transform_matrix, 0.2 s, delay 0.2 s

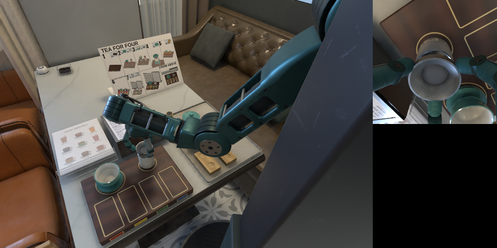R 215 399 132, 0 -1 -100, -94 34 -1, 56, tips 0 -36 152, 31 18 152, -32 19 152. Base. Camera -259 191 726, 72 8 -69, 13 -99 2
matrix: -0.338 -0.941 0.003 0.215 -0.941 0.338 -0.007 0.399 0.005 -0.005 -1.000 0.132; gripper: 0.056; thumb: 0.000 -0.036 0.152; index: 0.031 0.018 0.152; middle: -0.032 0.019 0.152
base: 0.000 0.000 0.000

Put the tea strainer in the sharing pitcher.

matrix: -0.339 -0.941 0.003 0.216 -0.941 0.339 -0.006 0.399 0.005 -0.004 -1.000 0.118; gripper: 0.041; thumb: 0.000 -0.028 0.150; index: 0.019 0.012 0.149; middle: -0.020 0.012 0.149
